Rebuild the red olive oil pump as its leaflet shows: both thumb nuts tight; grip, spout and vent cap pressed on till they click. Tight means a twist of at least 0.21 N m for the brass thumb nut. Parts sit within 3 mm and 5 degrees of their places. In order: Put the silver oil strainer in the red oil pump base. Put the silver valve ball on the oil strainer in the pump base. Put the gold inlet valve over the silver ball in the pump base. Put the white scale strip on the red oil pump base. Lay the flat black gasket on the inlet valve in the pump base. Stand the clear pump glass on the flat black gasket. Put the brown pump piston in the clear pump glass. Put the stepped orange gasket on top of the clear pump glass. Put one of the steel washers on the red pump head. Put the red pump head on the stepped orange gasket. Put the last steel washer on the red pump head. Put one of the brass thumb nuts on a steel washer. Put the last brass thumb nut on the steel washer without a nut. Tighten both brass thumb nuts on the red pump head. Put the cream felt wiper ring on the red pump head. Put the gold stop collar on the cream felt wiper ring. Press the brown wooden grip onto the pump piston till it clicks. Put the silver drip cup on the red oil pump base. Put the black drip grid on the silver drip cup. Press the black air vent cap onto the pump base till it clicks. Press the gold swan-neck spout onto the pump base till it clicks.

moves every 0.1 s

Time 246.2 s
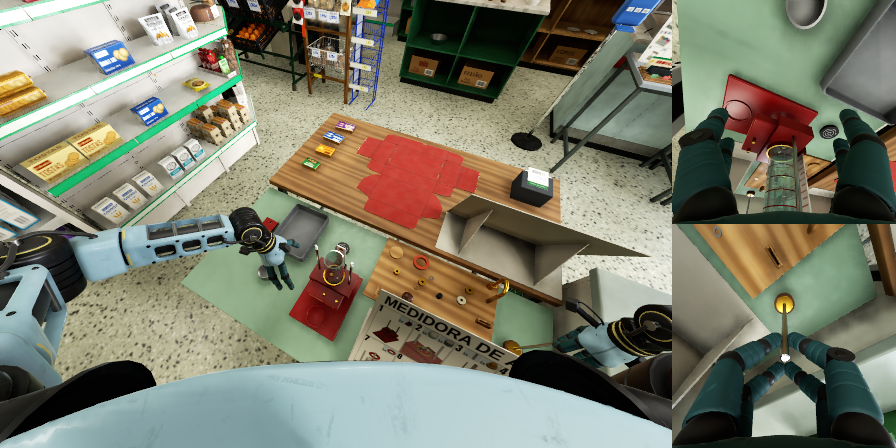C557 R638649258504600493589500546003t518491631i519511631m481506630r481495630e622542207 L465659315525597499503500600112t519566631i519434631m481434631r481566631e394574275

hold
hold
R499498500
R499497501500501500500
R497494502
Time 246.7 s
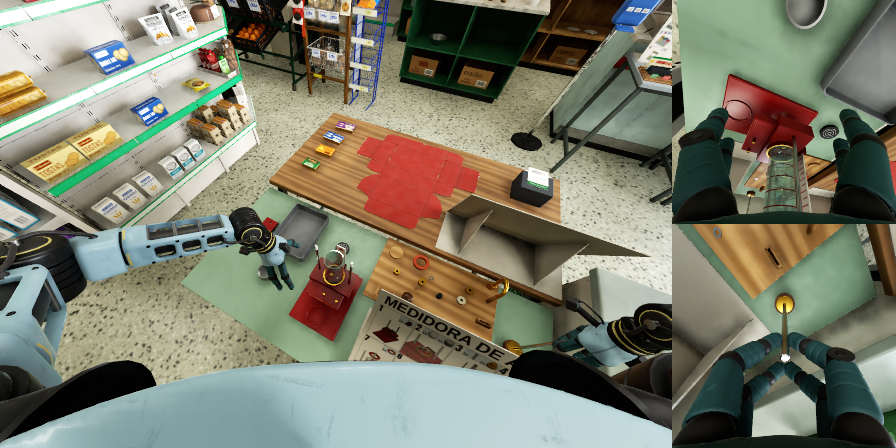C557 R638648259504600492589500545003t518491631i519511631m481506630r481495630e622542207 L465659315525597499503500600112t519566631i519434631m481434631r481566631e394574275

R496491504
R493487506500501500500
R490483509500502500500
R486478514500503500500
R482474517500503500500e499500498
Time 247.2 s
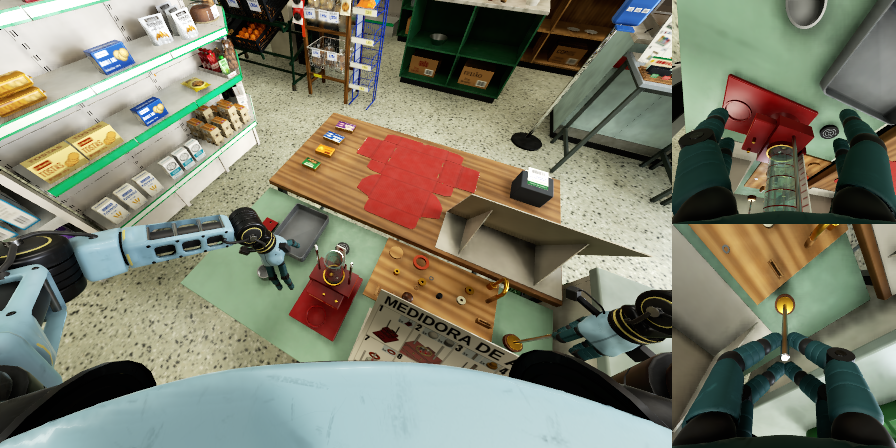C557 R634642263503600492590500543003t518491631i519511631m481506630r481495630e622541207 L465659315525597499503500600112t519566631i519434631m481434631r481566631e394574275

R478469521500504500500e500500500
R473466523500505500500e501501502
R468464525500505500500e503501506
R464463527500505500500e505504510
R462462528500505500500e507505514
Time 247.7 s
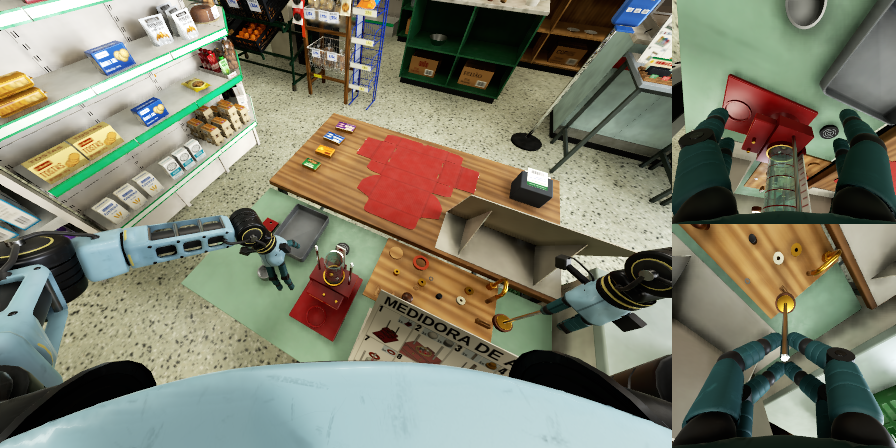C557 R623629273503600492593500537003t518491631i519511631m481506630r481495630e623542208 L465660315525597499503500600112t519566631i519434631m481434631r481566631e395574275

R460462529500506501500e508508519
R458462529500506501500
R456463528500506501500
R454464528500506500500
R453465527500506500500
